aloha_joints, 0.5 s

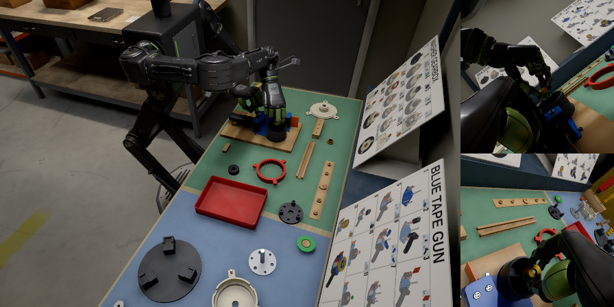R joints 99 12 -107 97 73 -103 141, 478 -69 102, 1 -1 -100, 54 -84 1, 16, tips 14 30 124, 25 61 125, 5 62 125, -10 43 56, -22 41 50. L joints 30 21 -79 129 -38 -80 68, 394 -36 81, 63 -20 -75, -72 19 -66, 0, tips 21 -44 80, 18 -44 123, 6 -44 74, -10 -40 66, -22 -38 60. Torso joints 433. Base. Camera 712 -921 799, -33 63 -70, 92 40 -7
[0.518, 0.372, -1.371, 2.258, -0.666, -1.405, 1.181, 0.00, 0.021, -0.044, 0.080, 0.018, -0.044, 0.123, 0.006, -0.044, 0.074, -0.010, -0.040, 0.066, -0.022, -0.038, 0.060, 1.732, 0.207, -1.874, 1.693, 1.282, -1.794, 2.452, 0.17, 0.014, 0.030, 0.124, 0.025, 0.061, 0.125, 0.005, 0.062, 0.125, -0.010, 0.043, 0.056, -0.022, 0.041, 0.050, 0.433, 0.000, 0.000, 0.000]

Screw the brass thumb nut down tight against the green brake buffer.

[0.513, 0.375, -1.376, 2.243, -0.661, -1.401, 1.186, 0.00, 0.022, -0.044, 0.081, 0.021, -0.033, 0.117, 0.006, -0.044, 0.075, -0.010, -0.040, 0.067, -0.022, -0.039, 0.060, 1.725, 0.195, -1.864, 1.661, 1.306, -1.822, 2.487, 0.01, 0.020, 0.054, 0.115, 0.022, 0.050, 0.121, 0.005, 0.054, 0.122, -0.010, 0.043, 0.056, -0.022, 0.041, 0.051, 0.433, 0.000, 0.000, 0.000]
